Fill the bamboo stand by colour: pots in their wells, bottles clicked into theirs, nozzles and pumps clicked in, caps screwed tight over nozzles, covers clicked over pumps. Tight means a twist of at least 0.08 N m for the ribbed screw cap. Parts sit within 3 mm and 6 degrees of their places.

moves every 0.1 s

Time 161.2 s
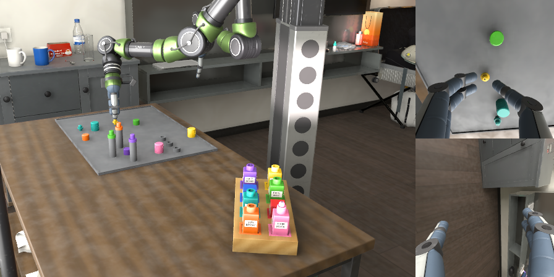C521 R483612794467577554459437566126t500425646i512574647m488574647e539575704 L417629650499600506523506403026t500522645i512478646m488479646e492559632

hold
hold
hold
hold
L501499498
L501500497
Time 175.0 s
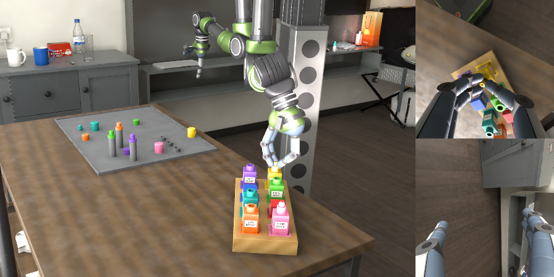C521 R483613795467577554459437566126t500425646i512574647m488574647e539575704 L548615514488599507577514437002t500509644i512489646m488490647e544576604

hold
L500509502
hold
hold
L500507502t500495498i500506497m500508497
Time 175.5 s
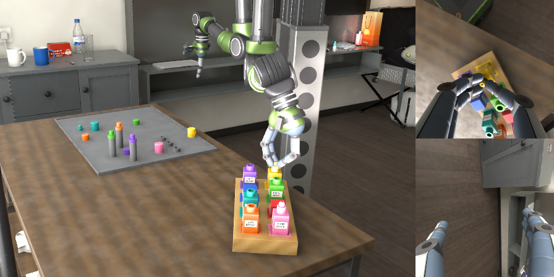C521 R483612795467577554459437566126t500425646i512574647m488574647e539575704 L548615514488599508577514438002t500509644i512489647m488490647e544576604

L500505501t500502500i500500499m500500499
L501503501t500510502i500493500m500492500
L501501500t500513502i500490500m500489500
L501498500t500513502i500489501m500488501
L500493500t500507500i500493500
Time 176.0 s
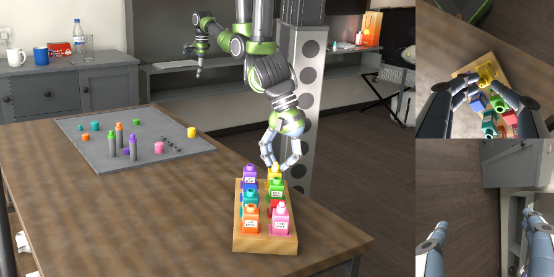C521 R483612794467577554459436566126t500425646i512574647m488574647e539575704 L548616514488599509577515438023t500521646i512481647m488481647e544577604

L498482502500499500500t500502500i500498500m500497500
L492473507500497500500m500500499
L476470518500488500500t500499500m500501500
L459475532500479500500
L445486543498471500500
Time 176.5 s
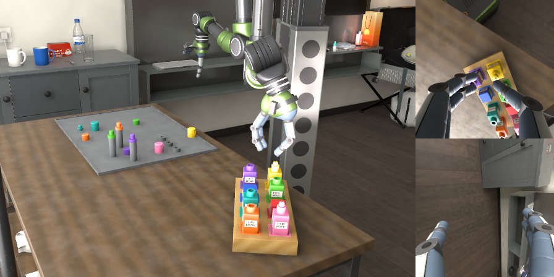C521 R483612794467577554459436566126t500425646i512574647m488574647e539575704 L541606519488599507584514447027t500523646i512479646m488479647e543576605

L439495547495468502500
L436502548487467508500
L435505546479467515500
L429506537478467521500
L422505527483469527500
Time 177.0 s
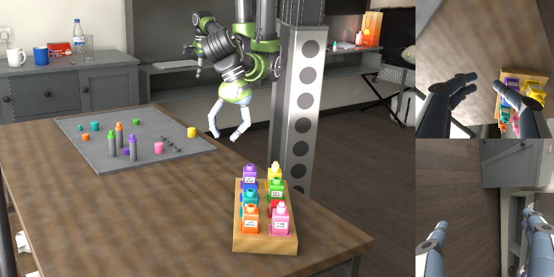C521 R483612794467577554459437566126t500425646i512574647m488574647e539575704 L512606538477595477597521489026t500522646i512479646m488479647e551576622

L417505525492470530500
L417506532501472532500
L423506546510473531500
L432506557516475528500
L442505564522476524500
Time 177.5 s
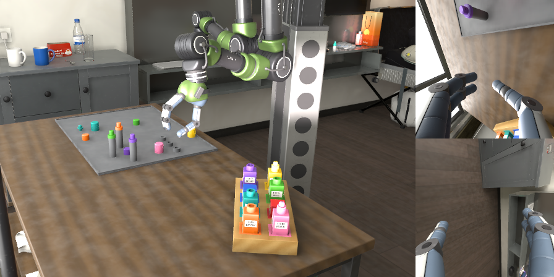C521 R483612794467577554459437566126t500425646i512574647m488574647e539575704 L477608553453580461576559529026t500522646i512479646m488479647e556575620

L450505567526476520500
L456504566529475513500
L459504563531475507500
L452504557530474500500
L443505552529473495500
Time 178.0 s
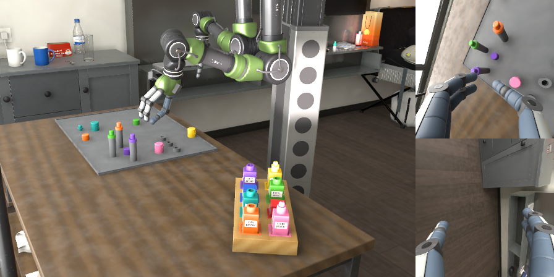C521 R483612794467577554459437566126t500425646i512574647m488574647e539575704 L456610581452584475545549575026t500522646i512479646m488479647e552576614

L435504549526471486500
L432504548523470478500
L431503548518469472500
L432502548514468472500
L433502549509467480500
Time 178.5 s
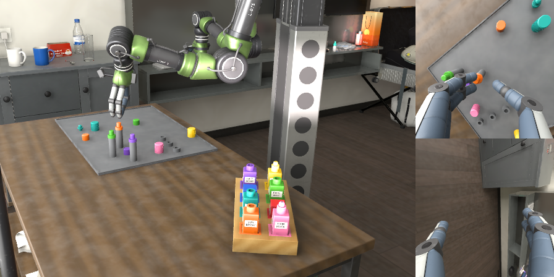C521 R483612794467577554459437566126t500425646i512574647m488574647e539575704 L428612602490599488512513598026t500522646i512479646m488479647e515572606

L435502550506466490500
L436503550503466498500
L437504548502467501500
L438512546501467502500
L443522542501468502500
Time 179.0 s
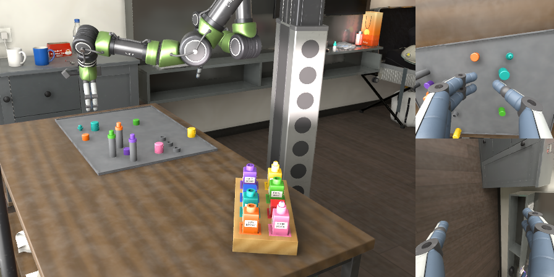C521 R483612794467577554459437566126t500425646i512574647m488574647e539575704 L400615623504600492464509593026t500522646i512479646m488479647e491560611

L458533531501472503500
L476537518501477503500
L491532507501486502500
L498522501501493502500
L500511499
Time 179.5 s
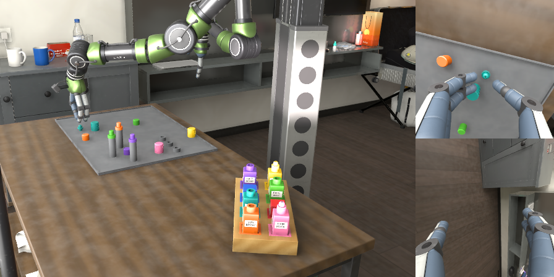C521 R483612794467577554459437566126t500425646i512574647m488574647e539575704 L389628632505600494438508578026t500522646i512479646m488479647e482553615

hold
hold
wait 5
L501499499
hold
hold
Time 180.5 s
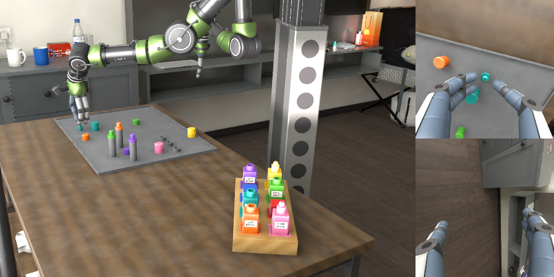C521 R483612794467577554459437566126t500425646i512574647m488574647e539575704 L389630632504600495437507577026t500522646i512479646m488479647e482553615

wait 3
L501503500
L501508500
L501513500
L501515500
L501514500
